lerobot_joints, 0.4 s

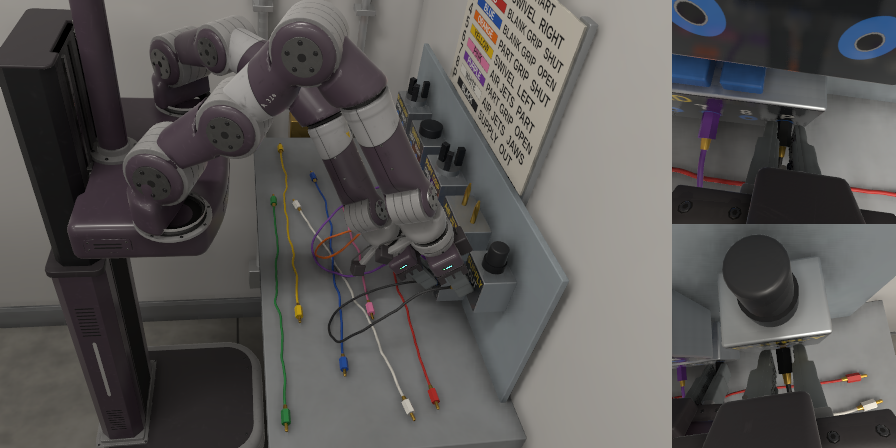R joints 19 47 -22 124 97 11 -115, 548 -314 182, 56 1 -83, 3 -100 1, 20. L joints -48 62 17 63 -78 29 113, 545 -187 61, 66 -3 -75, -5 -100 0, 14. Torso joints 784. Base. Camera 174 -955 888, 16 74 -65, 99 -13 9
{"right_j1.pos": 19.2, "right_j2.pos": 47.2, "right_j3.pos": -21.7, "right_j4.pos": 123.7, "right_j5.pos": 97.1, "right_j6.pos": 11.3, "right_j7.pos": -115.2, "right_grip.pos": 21, "left_j1.pos": -47.5, "left_j2.pos": 62.1, "left_j3.pos": 16.5, "left_j4.pos": 62.7, "left_j5.pos": -77.9, "left_j6.pos": 28.5, "left_j7.pos": 112.7, "left_grip.pos": 15, "t1.pos": 784.0, "forward.pos": 0.0, "left.pos": 0.0, "turn_left.pos": 0.0}

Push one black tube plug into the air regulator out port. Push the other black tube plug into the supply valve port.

{"right_j1.pos": 19.5, "right_j2.pos": 48.7, "right_j3.pos": -23.9, "right_j4.pos": 126.4, "right_j5.pos": 105.3, "right_j6.pos": 11.8, "right_j7.pos": -123.8, "right_grip.pos": 21, "left_j1.pos": -47.3, "left_j2.pos": 62.7, "left_j3.pos": 16.3, "left_j4.pos": 62.1, "left_j5.pos": -77.9, "left_j6.pos": 28.5, "left_j7.pos": 112.4, "left_grip.pos": 1, "t1.pos": 783.9, "forward.pos": -0.1, "left.pos": 0.0, "turn_left.pos": 0.0}
